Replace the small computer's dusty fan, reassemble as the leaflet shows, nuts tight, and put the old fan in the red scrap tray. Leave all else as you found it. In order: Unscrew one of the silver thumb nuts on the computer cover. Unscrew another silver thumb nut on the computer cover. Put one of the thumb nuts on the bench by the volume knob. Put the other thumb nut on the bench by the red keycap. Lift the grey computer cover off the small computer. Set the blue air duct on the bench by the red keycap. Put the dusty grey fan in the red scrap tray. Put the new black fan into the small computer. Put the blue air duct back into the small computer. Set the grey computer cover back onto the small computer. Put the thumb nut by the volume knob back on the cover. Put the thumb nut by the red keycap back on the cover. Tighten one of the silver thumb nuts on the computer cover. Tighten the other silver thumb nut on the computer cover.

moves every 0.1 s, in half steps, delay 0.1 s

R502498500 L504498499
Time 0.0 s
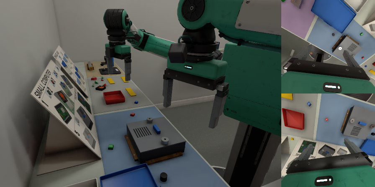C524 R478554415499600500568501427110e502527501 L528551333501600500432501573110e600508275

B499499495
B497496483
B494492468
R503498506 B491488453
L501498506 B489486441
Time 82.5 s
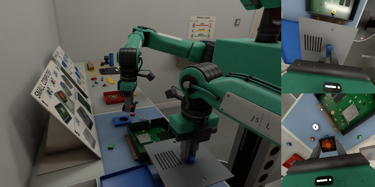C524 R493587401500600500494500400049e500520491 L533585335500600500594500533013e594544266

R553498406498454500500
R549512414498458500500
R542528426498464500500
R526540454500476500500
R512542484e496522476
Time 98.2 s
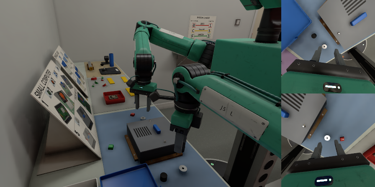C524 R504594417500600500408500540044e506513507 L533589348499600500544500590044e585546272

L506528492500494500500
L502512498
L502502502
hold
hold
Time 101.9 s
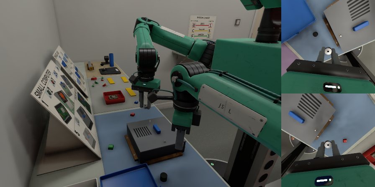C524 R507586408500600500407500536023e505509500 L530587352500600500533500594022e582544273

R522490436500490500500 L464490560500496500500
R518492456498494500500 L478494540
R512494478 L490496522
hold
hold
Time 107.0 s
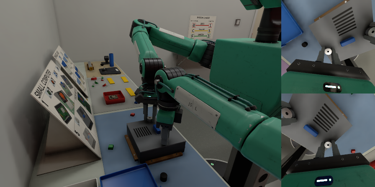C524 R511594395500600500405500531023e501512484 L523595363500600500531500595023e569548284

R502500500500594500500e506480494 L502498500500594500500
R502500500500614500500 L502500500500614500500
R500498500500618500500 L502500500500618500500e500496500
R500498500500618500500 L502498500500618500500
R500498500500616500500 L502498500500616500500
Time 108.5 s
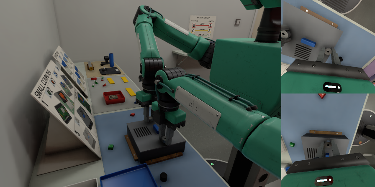C524 R512594395499600500583500555023e506497478 L522595363500600500556500417023e569547284

hold
R502498502
R502498502500492500500 L502500502500490500500e498496502
R502498502500450500500 L502500502500450500500e498496502
R502500500500406500500 L502498500500406500500
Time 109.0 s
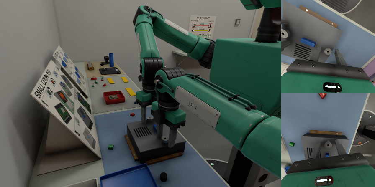C524 R512594395500600500578500562049e506498479 L523595363500600500562500422049e569546284

R500500500500388500500e486534510 L502498500500388500500
R500500502500384500500 L502498500500384502500
R502498500498382500500e490528510 L502498502500382502500e500500500
R504498500498382500500 L502498502500382500500
R502498500500382502500 L502498500500382500500
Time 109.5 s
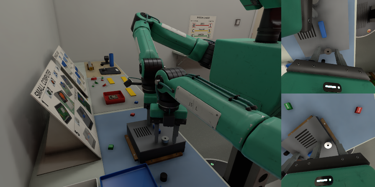C524 R511594395500600500483500599049e503506482 L523595363500600500599500517049e569547284

R502500502500384502500 L500500500500384500500
R502500502500384500500e492524506 L500498500502384500500e500502500
R502498500500390500460 L502498502500390500460
R502498500500430500460 L504498500500430500460
R502500502500476500460 L502500500500474500463
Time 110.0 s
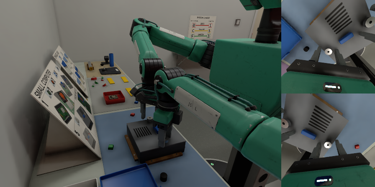C524 R511594395500600500409500542043e501511483 L522595363500600500542500591037e569548284

R502498500500498500476 L502498500
R502498500500508500500 L502498500500510500500
R502498500498550500500 L502498500500550500500
R502498500500594500500e504484494 L502498500500594500500
R502498500500614500500 L502498500500614500500
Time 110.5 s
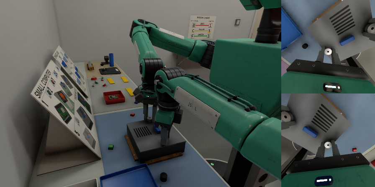C524 R511594395500600500411500546023e501512483 L523595363500600500546500589023e569548284

R502498500500618500500e508474490 L502498500500618500500e500494500
R502498500500620500500 L502498500500620500500
R502498500500618500500 L502498500500618500500
R502498500500618498500e510476488 L502498500500618500500
R502498500500616500500 L502498500500616500500
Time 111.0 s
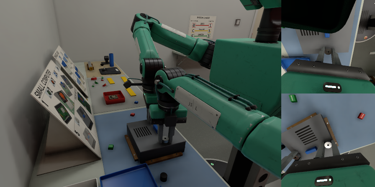C524 R511594395500600500511500599023e504503481 L523595363500600500599500489023e570547283

R502498500500618500500 L502498500500618500500e500496500
R502498500500612500500 L502498500500612500500
R502498500500570500500 L502498500500570500500
L502498500500524500500
R502498500500504500500
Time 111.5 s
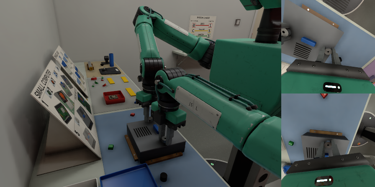C524 R511594395500600500582500557023e506498478 L523595363500600500557500418023e570547283

hold
hold
R502498500500500500526 L502498500500500500526
hold
hold
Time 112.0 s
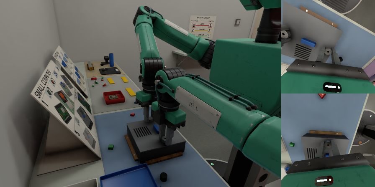C524 R511594395500600500583500556032e506498478 L523595363500600500556500417033e570547283

hold
R502498502500490500500 L502498502500492500500
R502498502500450500500 L502498502500450500500
R502500502500406500500 L502500500500406500500e500498500
R500500500500386500500 L500500500500386500500
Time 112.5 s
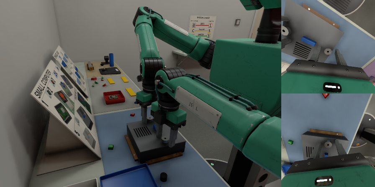C524 R512594395500600500573500568049e506499479 L523595363500600500568500427049e570547283

R500500500498384500500 L502498500500382500500
R502500500498384500500e492528510 L502498502500382500500
R502498502500382502500 L502498502500384500500e498502502
R502496502500382502500 L502498500500384500500
R502498500500382500500 L502498500500382500500
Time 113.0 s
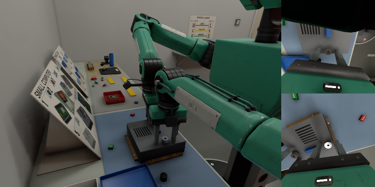C524 R511594395500600500473500596049e503506482 L523595363500600500596500527049e570548283

R502500500500382500500 L502498502500382500500e498500502
R502498500498392500460 L500498500500390500460
R502498502498432500460 L502498500500430500460
R502500502500474500460 L502498500500476500460
R502500500500496502477 L502498500500496500476
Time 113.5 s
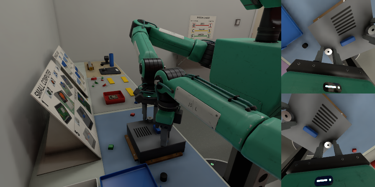C524 R512594395500600500406500533023e501512484 L522595363500600500533500594024e569548284

R502500500500510500500 L502498500500508500500
R500500500500550500500e504488494 L502498500500550500500
R500500500500594500500 L502498500500594500500
R500498500500616500500 L502498500500614500500
R500498500500620500500e506478490 L502498500500618500500e498494498
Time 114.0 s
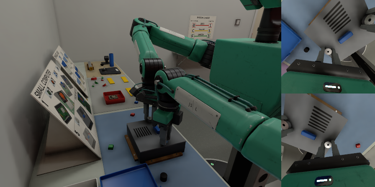C524 R512594395500600500430500571022e502509483 L522595363500600500571500570023e570548284

R500498500500618500500 L502498500500618500500
R500498500500618500500 L502498500500620500500
R500498500500618498500e510474488 L502498500500618500500
R500498502500620498500 L502498500500618500500
R500498502500618500500 L502498500500616500500e500496500
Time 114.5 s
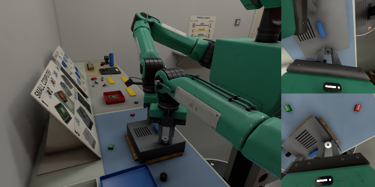C524 R512594395500600500522500597022e504503481 L522595363500600500597500477023e570547283

R500498502500612500500 L502498500500610500500
R500498502500570500500 L502498500500570500500
R500498502500526500500
hold
hold
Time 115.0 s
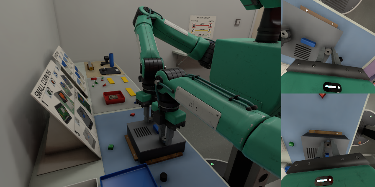C524 R512594395500600500583500556022e506498479 L522595363500600500556500417023e570547283

R500498502500500500527 L502498500498500500526
hold
L502498500500500500500
hold
R502498500500492500500 L502498502500492500500
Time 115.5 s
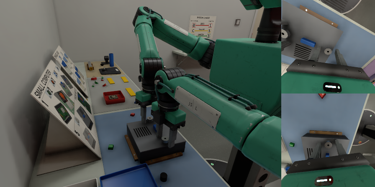C524 R511594395500600500583500556049e506498479 L522595363500600500556500417049e570547283

R502498500500450502500 L502498502500450500500
R502500502500406502500 L502498502500406500500e498500502
R502500502500386500500e488528508 L502500500500386500500
R502498502500384500500 L502498500500384500500
R502498498500382502500 L502498500500382500500
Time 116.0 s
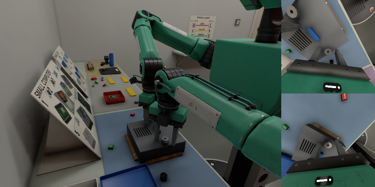C524 R511594395500600500538500592049e504502480 L523595363500600500593500462049e570547283

R502500500500382502500 L502498502500382500500
R502500500500384500500e490526506 L500498502500384500500e496500500
R502498502500382500500 L502498500500382502500
R502498502500382500500 L502498500500382502500
R502498500500390500460e494520502 L502500500500390500460
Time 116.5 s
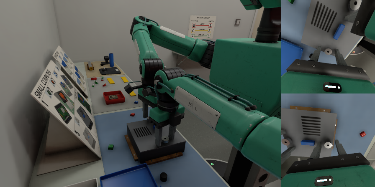C524 R511594395500600500434500575049e502509483 L522595363500600500575500566049e570547283

R502500500498432500460 L500498502500432500460
R502498500498476500463 L502498500500476500465
hold
R502498502500508500500 L502498500500508500500
R502498502500550500500 L502498500500550500500
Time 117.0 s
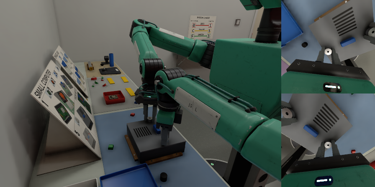C524 R511594395500600500405500532023e501512483 L522595363500600500531500595023e570548284

R502498502500594500500 L502498500500594500500e500496500
R502498502500614500500 L502498500500614500500
R502498502500618500500e508478490 L502498500500618500500
R502498500500618498500 L502498500500616500500e500498500
R502498500500618498500 L502498500500618500500
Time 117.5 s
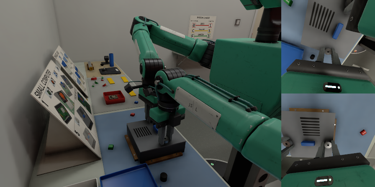C524 R511594395499600500457500590023e502508482 L522595363500600500590500543023e570548283

R502498500500618500500 L502498500500618500500
R502498500500618500500e510474486 L502498500498618500500e498496502
R502498500500618500500 L502498500498618500500
R502498500500610500500 L502498500500610500500
R502498500500568498500 L502498500500568500500
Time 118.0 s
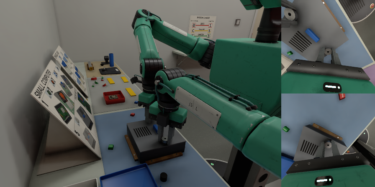C524 R511594395499600500562501578023e505500479 L522595363500600500578500438023e570547283

R502498500500524500500 L502498500500524500500
hold
hold
R502498500500500500526 L502498500498500500526
hold
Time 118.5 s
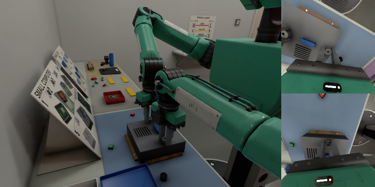C524 R512594395499600500583501556023e506498479 L522595363500600500556500417023e570547283

hold
hold
R502498502500492500500 L502498502502492500500
R502498502500450500500e494514504 L502498502502450500500e498498500
R502498500500406500500 L502498500500406500500
